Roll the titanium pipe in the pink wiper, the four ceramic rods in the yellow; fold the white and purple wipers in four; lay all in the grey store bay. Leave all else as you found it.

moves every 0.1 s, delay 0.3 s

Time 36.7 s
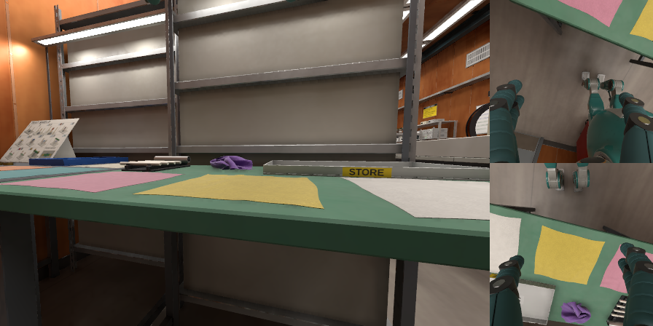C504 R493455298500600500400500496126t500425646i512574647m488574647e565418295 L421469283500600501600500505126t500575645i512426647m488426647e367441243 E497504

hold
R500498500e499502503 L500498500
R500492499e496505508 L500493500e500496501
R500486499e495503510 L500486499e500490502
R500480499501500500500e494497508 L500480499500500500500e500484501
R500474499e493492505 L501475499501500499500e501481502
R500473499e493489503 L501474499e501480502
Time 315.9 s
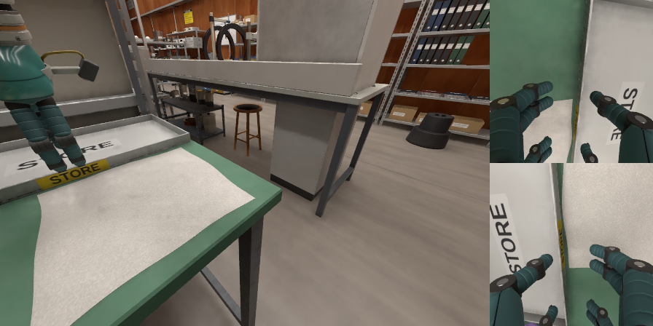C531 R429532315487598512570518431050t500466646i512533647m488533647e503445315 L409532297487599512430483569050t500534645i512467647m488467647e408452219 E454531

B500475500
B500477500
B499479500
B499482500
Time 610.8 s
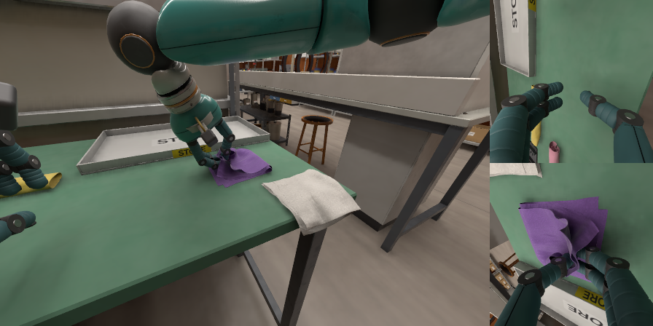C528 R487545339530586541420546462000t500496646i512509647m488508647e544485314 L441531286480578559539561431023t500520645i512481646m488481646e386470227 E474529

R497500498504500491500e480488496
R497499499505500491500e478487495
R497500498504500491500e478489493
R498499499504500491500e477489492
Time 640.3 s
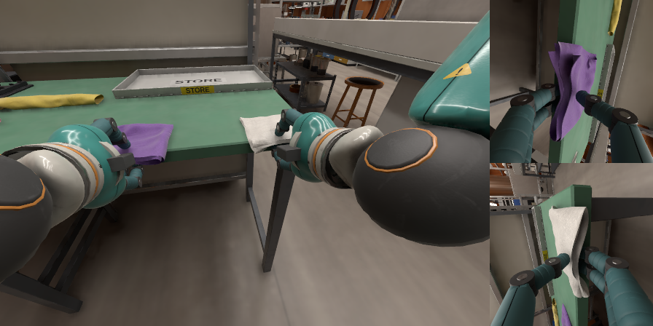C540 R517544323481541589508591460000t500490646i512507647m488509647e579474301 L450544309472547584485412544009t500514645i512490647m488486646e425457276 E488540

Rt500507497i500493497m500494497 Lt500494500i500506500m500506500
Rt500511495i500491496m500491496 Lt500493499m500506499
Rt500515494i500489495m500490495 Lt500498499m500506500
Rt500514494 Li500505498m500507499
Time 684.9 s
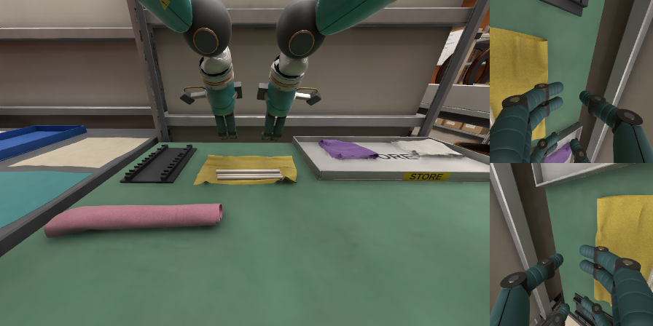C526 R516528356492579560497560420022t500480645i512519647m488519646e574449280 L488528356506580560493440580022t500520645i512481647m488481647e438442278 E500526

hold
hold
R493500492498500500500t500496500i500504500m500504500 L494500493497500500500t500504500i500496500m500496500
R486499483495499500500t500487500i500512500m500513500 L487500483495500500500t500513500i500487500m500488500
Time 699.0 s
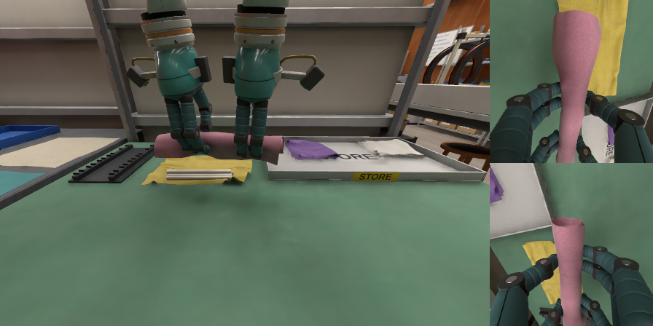C526 R506527324498597525480524405022t500478645i512518647m488518646e571441283 L481527328511597523517476596023t500523646i512484647m488482647e422435278 E500526

B500461500
B501461500
B501461501
B501462501
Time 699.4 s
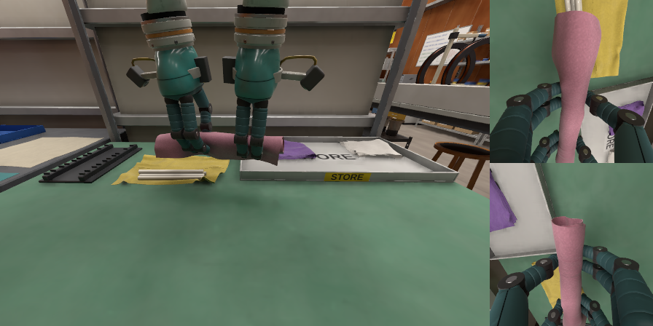C526 R505526323498597525480524405022t500478645i512518647m488518646e570440283 L480526328511597523517476596023t500523646i512484647m488482647e422434277 E500526

B500463500
B500464500
B500466500
B500467500
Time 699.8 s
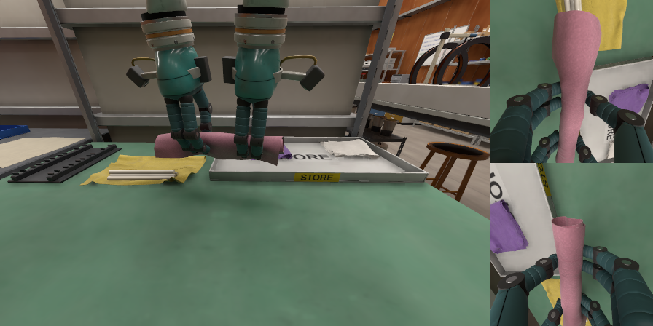C526 R507524321498597525480524405022t500478645i512518647m488518646e573437280 L482524326511597522517476596023t500523646i512484647m488482647e425432275 E500526

B500469500
B501471501
B501474501
B500477500
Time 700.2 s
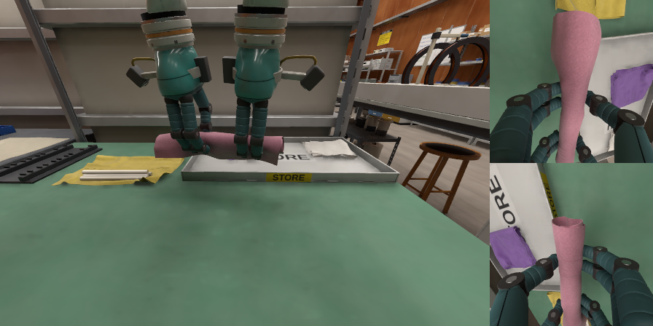C526 R505526322498597525481524405022t500478645i512518647m488518646e570439282 L480526327511597523516476596023t500523646i512484647m488482647e422434275 E500526

B500479500
B500482500
L500499500 B500485500
B500488500
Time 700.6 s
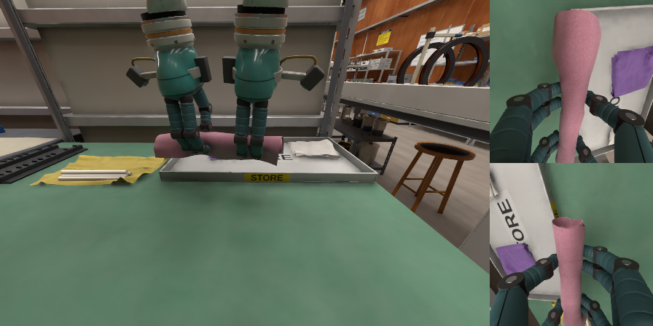C526 R500529324498597525480524405022t500478645i512518647m488518646e565443284 L476529329511597523517476596023t500523646i512484647m488482647e417437278 E500526

B500491500
B500495500
hold
B500499500
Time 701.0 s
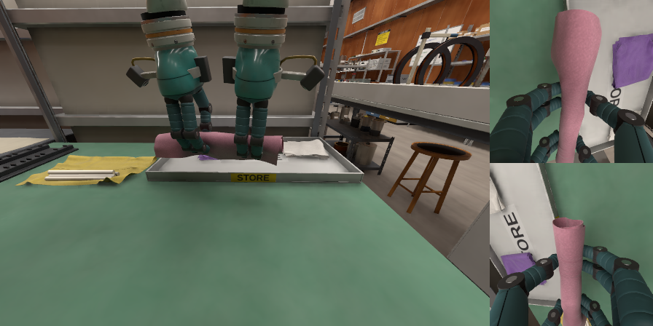C526 R504526322498597525479524405022t500478645i512518647m488518646e568440282 L480526327511597522517476595023t500523646i512484647m488482647e420434277 E500526

hold
B500498500
Lm500510497 B500496500
B500495500
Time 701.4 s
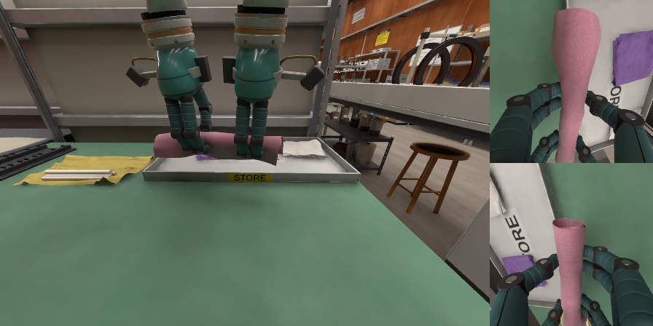C526 R504527324498597525479524405022t500478645i512518647m488518646e569441283 L479527329511597523517476595023t500523646i512484647m488482647e420435279 E500526

B500495500
B500494500
B500493500
B500493500
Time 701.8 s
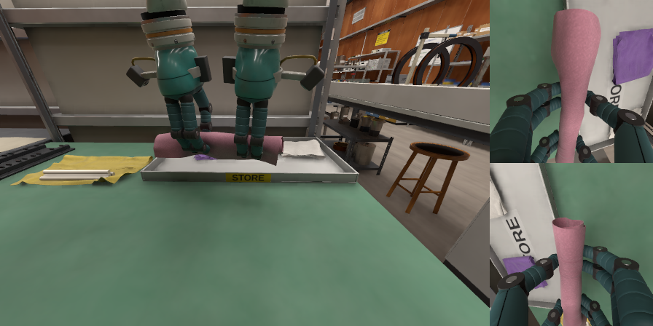C526 R505527324498597525479524405022t500478645i512518647m488518646e569441283 L480527329511597523517476595023t500523646i512484647m488482647e421435279 E500526

B500492500
B500492501
B501491501
B501490500
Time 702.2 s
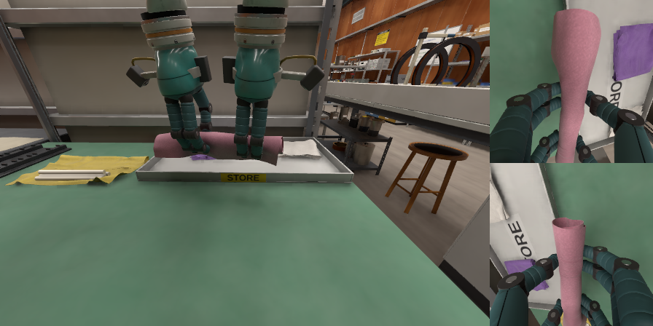C526 R506524322498597525479524405022t500478645i512518647m488518646e570437281 L481524327511597522517476595023t500523646i512484647m488482647e422432276 E500526

B500490500
B500490500
B500490500
B500489500
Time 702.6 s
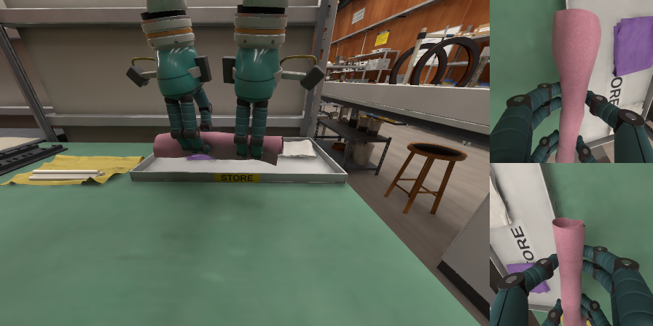C526 R504525322498597525480524405023t500478645i512518647m488518646e569439281 L479525327511597523517476595023t500523646i512484647m488482647e420433276 E500526

B500489500
B500489500
B500490500
B500490500
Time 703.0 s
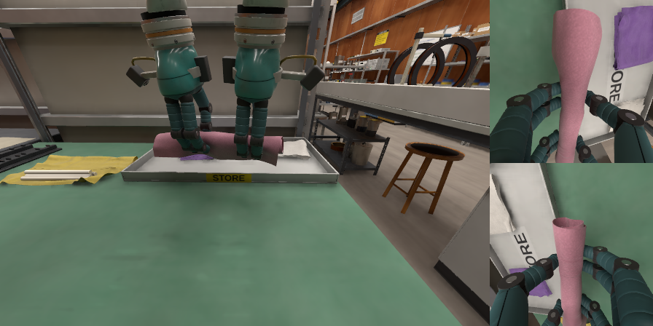C526 R507528318499597525479524405022t500478645i512518647m488518646e572441277 L483528323511597522518476595023t500523646i512484647m488482647e423436273 E500526

B500490500
B500490500
B500490500
B500491500
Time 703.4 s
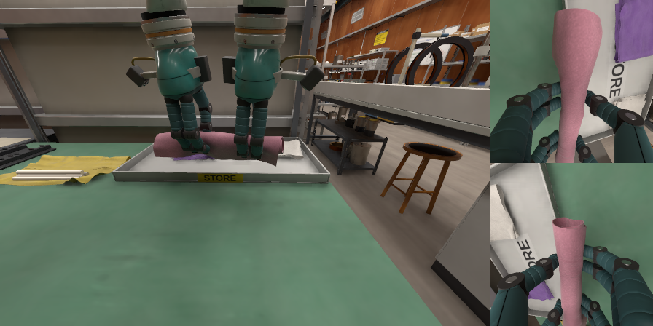C526 R504526321498597525480524405022t500478645i512518647m488518646e569440281 L479526326511597523517476596023t500523646i512484647m488482647e420434275 E500526

B500492500
B500492500
Rt500511497 B500493500
B500494500
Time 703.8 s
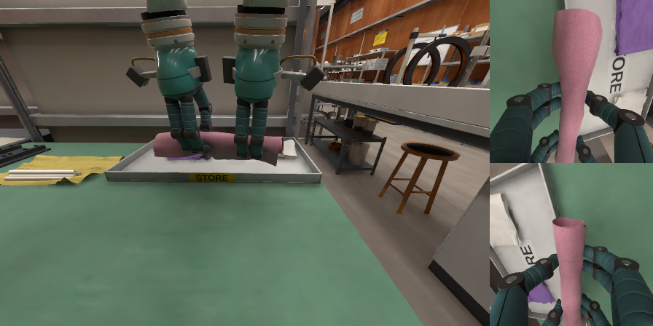C526 R504525322498597525479524405023t500478645i512518647m488518646e568438282 L479525327511597522517476595023t500523646i512484647m488482647e420433277 E500526

B500495500
B500495500
B500496500
B500497500
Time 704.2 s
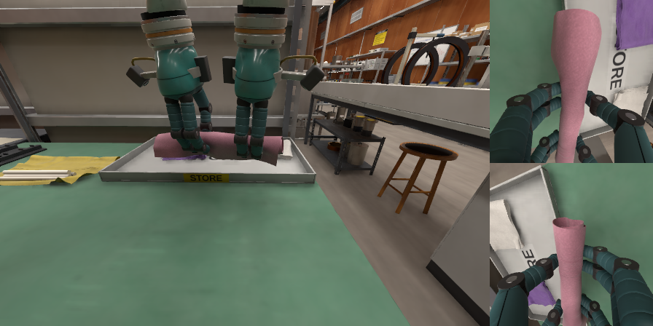C526 R506526323498597525479524405023t500478645i512518647m488518646e570439282 L481526328511597523517476595023t500523646i512484647m488482647e422434277 E500526

B500498500
hold
hold
hold
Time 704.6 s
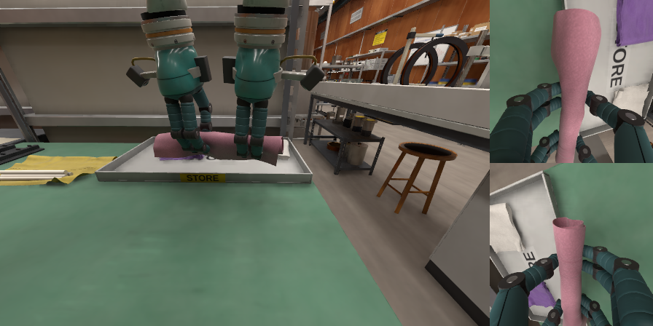C525 R504526324498597525481524405022t500478645i512518647m488518646e568439284 L479526328511597523516476596023t500523646i512484647m488482647e420434277 E500526

hold
hold
hold
hold
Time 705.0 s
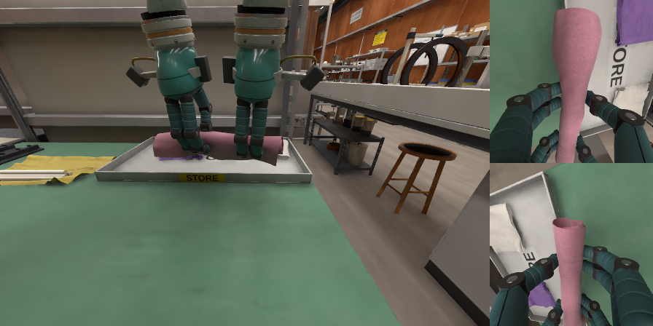C525 R504526324498597525481524405023t500478645i512518647m488518646e568439284 L479526328511597523516476596023t500523646i512484647m488482647e420434277 E500526

hold
hold
hold
hold
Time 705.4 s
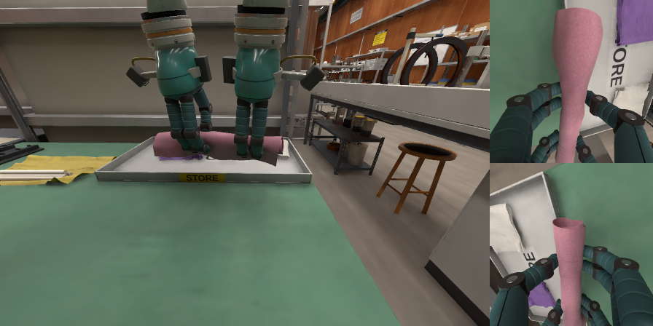C525 R504526324498597525481524405023t500478645i512518647m488518646e568439284 L479526328511597523516476596023t500523646i512484647m488482647e420434277 E500526

hold
hold
hold
hold
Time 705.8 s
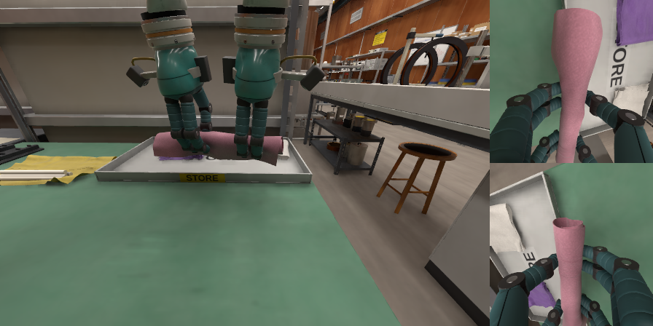C525 R504526324498597525481524405023t500478645i512518647m488518646e568439284 L479526328511597523516476596023t500523646i512484647m488482647e420434277 E500526

hold
hold
hold
hold
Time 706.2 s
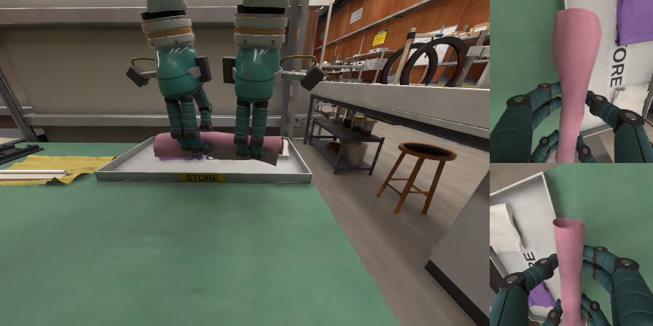C525 R504526324498597525481524405023t500478645i512518647m488518646e568439284 L479526328511597523516476596023t500523646i512484647m488482647e420434277 E500526

hold
hold
hold
hold
